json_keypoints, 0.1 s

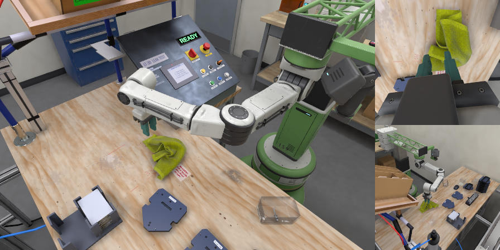R 791 -318 1062, 0 0 -100, -99 -17 0, 28. Camera 1117 239 1701, -50 -52 -70, -73 69 1
{"arm": {"points": [791.6, -317.5, 1182.2, 815.0, -313.5, 1062.1, 767.5, -321.9, 1062.3]}}

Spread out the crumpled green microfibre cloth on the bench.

{"arm": {"points": [792.7, -313.7, 1176.8, 814.6, -310.1, 1056.9, 772.1, -318.3, 1056.7]}}
